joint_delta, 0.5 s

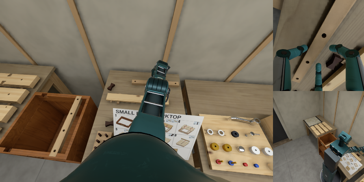R joints 19 61 16 12 -38 161, 682 -190 46, 0 0 -100, -99 12 0, 71, tips 0 -44 152, 38 22 152, -38 22 152. Torso joints 692. Base. Camera 103 -4 757, 58 -3 -82, -6 -100 0

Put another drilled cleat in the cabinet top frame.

R500484545493473509501t500500500i500500500m500500500 T471 B500500500
